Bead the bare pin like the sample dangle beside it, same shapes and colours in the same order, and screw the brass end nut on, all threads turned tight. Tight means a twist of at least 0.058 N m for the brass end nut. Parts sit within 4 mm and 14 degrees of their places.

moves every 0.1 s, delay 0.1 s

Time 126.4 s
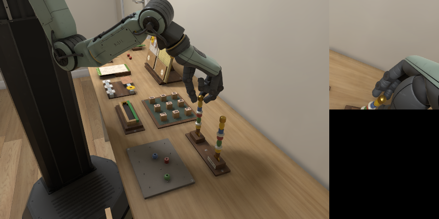C533 R523589411500600500600500502011t512540648i537564650m511575650r486550575e424566443

Rt507510498i495497499m499491497
hold
Rt507508498i497499499m498492498
Rt507508498i497499499m497492498
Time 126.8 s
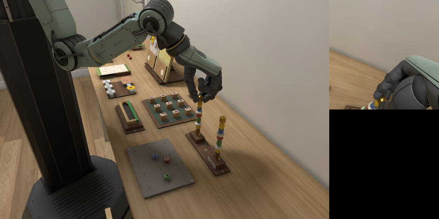C533 R523589411500600500600500502003t513545648i533562650m513571649r486550575e424566443

Rt508509497i497499498m496491498
Rt509510497i496499498m496491498
Rt509510497i496498498m496491498
Rt508511497i495497498m497491498
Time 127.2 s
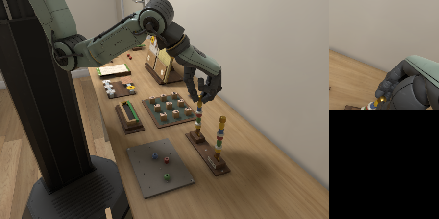C533 R523589411500600500600500502005t517543648i531567650m510569650r486550575e424566443

Rt507512497i496496498m498491498
Rt503510497m499495499
Rt503505498i500499499m498497499
Rt504499499i502504500m495499499
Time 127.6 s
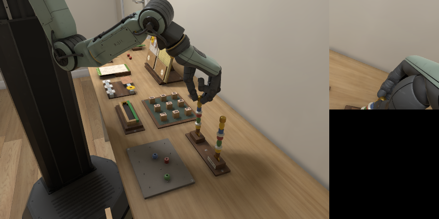C533 R523589411500600500600500502005t523543649i526570650m507565651r486550575e424566443

Rt504497499i503506500m495500499
Rt502496500i503504500m497502500
Rt497496500i504501500m500504500
Rt494497500i505497500m502505500
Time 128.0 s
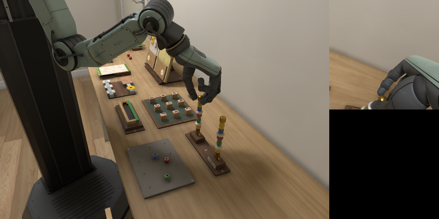C533 R523589411500600500600500502010t527541648i529575650m501565650r486550575e424566443

Rt494498500i504496500m503505500
Rt501500500i499501500m500500501
Rt499498501i497504500m503505501r500499503
Rt498498501m503506500r500498505
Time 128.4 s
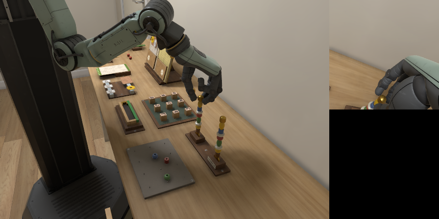C533 R523589411500600500600500502014t521538648i533572650m504570650r486550575e424566443

Rt497500500i499498499m505499499
Rt498504500i500494500m503495499
Rt499506500i500495500m501495500
Ri500496500m500495500
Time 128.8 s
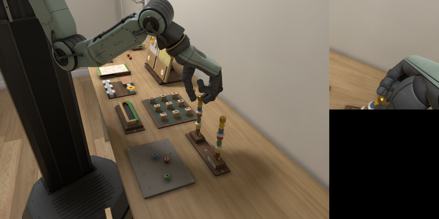C533 R523589411500600500600500502015t520538649i531573650m508570650r486548579e424566443

Rt500505500i500494500m500495500
Rt500500499m500498500
Rt500507498i500498499m500498499
Rt501515495i499496497m499495497r500500497
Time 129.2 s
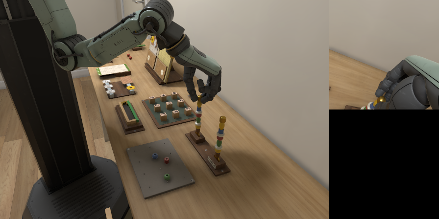C533 R523589411500600500600500502007t519541649i531568651m508566650r486548580e424566443

Rt502520494i498495497m499493496r500500496
R500500500500507500500t502515495i498493497m500494497
R500500501500516500500t501513496i498491497m500494497r500500496
R500499502500524500500t501514496i498490497
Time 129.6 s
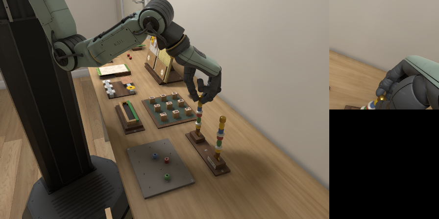C533 R523589410500600500600500497004t520545648i531570650m508565649r486548576e423567444

R500500502499531500500t502516495m499493497r500500497
R501500502499534500500t503519493i498490496m499491496r500501497
R501500502500535500500r500501497
R501500501500535500500t505519493i498490496m500490495r500501497
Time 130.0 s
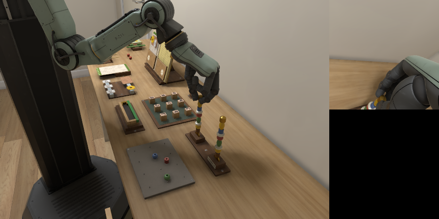C533 R523589411500600500589500455003t518544648i531568650m507566650r486548572e421568449

R501499501499535501500t506518494i497488496r500501497
R501499501499535501500
R502499501500534500500
R502499501500532501500i497487495m500493497r500502499
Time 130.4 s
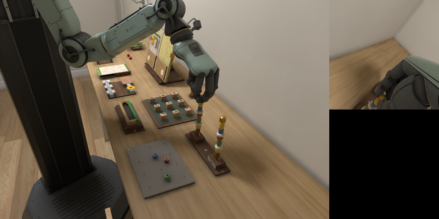C533 R523589412500600500554500416000t517546648i531569650m508563648r486550569e426567453

R502499501500529501500
R501499501500525501500
R501499500500520501500t504516494i497491497m499493497
R500499500500512501500t504519493i497490496m499492496
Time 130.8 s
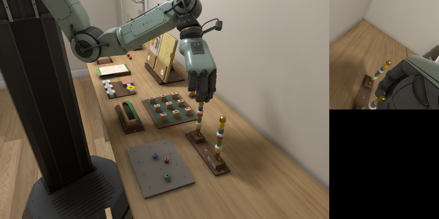C533 R524589412501600500512500401000t517546648i532568650m508563649r486552568e436563454

hold
hold
R500499500500500500500
Rt505513495i498494497m500496497r500499502
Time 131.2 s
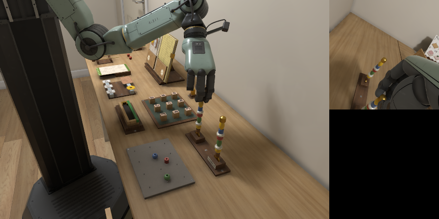C533 R524589412500600500502500400000t516547647i532568650m508564649r486552568e439561454

Rt504499499i499502499m500506499r500497507
Rt503488501i499510500m500514501r500498508
Rt503485501i499511500m500515501r500499507
Rt501486502i499509501m501513502r500499506
